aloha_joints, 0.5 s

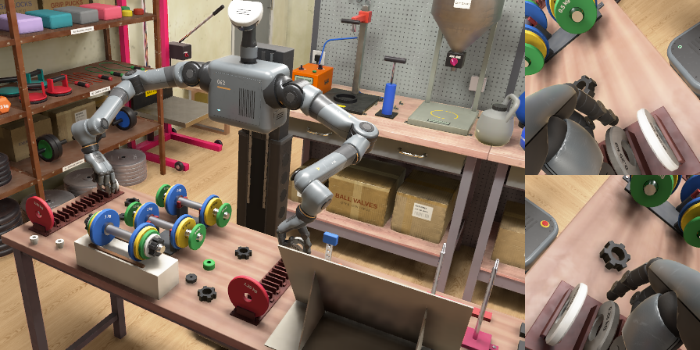R joints 14 77 -29 103 98 -67 -69, 464 -387 57, -1 -21 -98, 9 97 -21, 50, tips 17 1 124, 28 93 126, 6 43 74, -13 40 67. L joints 2 73 -13 101 96 -72 -73, 445 430 59, -1 19 -98, -14 97 19, 53, tips 17 1 124, 28 -93 127, 6 -43 74, -13 -40 67. Torso joints 676. Base. Camera 1702 997 972, -79 -44 -43, -50 86 5
[0.029, 1.277, -0.226, 1.754, 1.671, -1.265, -1.277, 0.55, 0.017, 0.001, 0.124, 0.028, -0.093, 0.127, 0.006, -0.043, 0.074, -0.013, -0.040, 0.067, 0.240, 1.341, -0.498, 1.789, 1.704, -1.173, -1.203, 0.53, 0.017, 0.001, 0.124, 0.028, 0.093, 0.126, 0.006, 0.043, 0.074, -0.013, 0.040, 0.067, 0.676, 0.000, 0.000, 0.000]

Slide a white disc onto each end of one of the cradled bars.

[0.034, 1.256, -0.247, 1.736, 1.652, -1.252, -1.290, 0.35, 0.017, -0.019, 0.124, 0.027, -0.081, 0.128, 0.006, -0.043, 0.072, -0.013, -0.040, 0.064, 0.240, 1.317, -0.515, 1.772, 1.682, -1.160, -1.211, 0.52, 0.017, -0.002, 0.123, 0.027, 0.094, 0.125, 0.006, 0.044, 0.075, -0.013, 0.040, 0.067, 0.676, 0.000, 0.000, 0.000]
